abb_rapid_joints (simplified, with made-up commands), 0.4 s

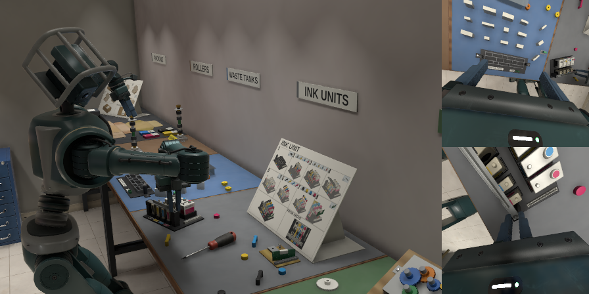R joints 88 40 -96 128 -95 85 -2, 326 -117 74, -1 0 -100, 100 1 -1, 15. L joints -1 85 47 121 109 -111 35, 316 387 318, 33 -16 -93, -2 -99 16, 110. Torso joints 368. Base. Camera -112 -1585 703, 38 89 -27, 92 -40 -4
T_ROB_R: MoveAbsJ [87.9,40.4,-96.3,128.0,-95.1,85.2,-2.4], v10, fine, tool0;
T_ROB_R: g_MoveTo 14.7;
T_ROB_L: MoveAbsJ [-0.9,84.8,47.2,121.0,108.6,-110.7,35.3], v10, fine, tool0;
T_ROB_L: g_MoveTo 110.0;
Set_torso [368.3];
Set_base [0.0,0.0,0.0];

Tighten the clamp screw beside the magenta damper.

T_ROB_R: MoveAbsJ [89.3,40.2,-97.8,128.3,-95.1,84.1,-52.1], v20, fine, tool0;
Set_base [0.1,0.0,0.0];
